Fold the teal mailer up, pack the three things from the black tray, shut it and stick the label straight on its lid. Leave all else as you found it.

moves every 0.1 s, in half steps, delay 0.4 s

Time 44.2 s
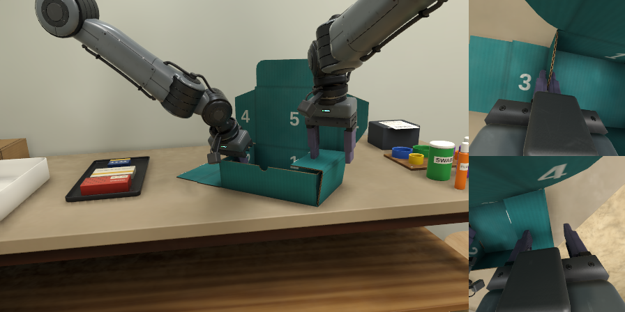C516 R551556440510598515583500444066e556472347 L503575478529586543583499444007e416475450

R495530498
R499530498500500500467
R502526495
R509522491501500497489
R506518490511500491500
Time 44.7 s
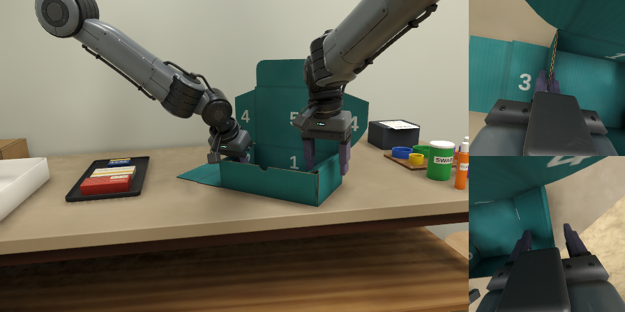C516 R548564441510598515583500444064e554474351 L503575478529586543583499444007e416475450

R504516491522500486496
R505516488526500481500e525494491
R502514487527500478496e516496496
R505512488525500479500
R503510489523500483500
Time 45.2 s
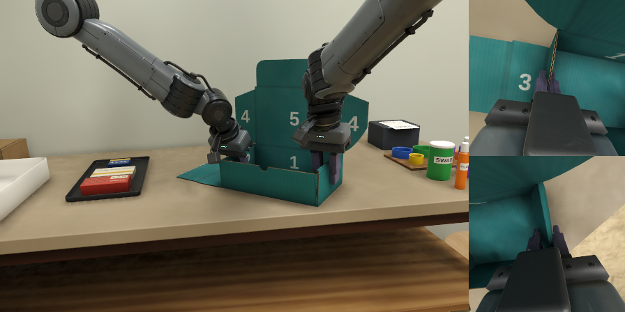C516 R549570441511598517583500444025e555474352 L503575478529586542583500444007e416475450

R503508489514500488490
hold
hold
hold
R501504493497500499495
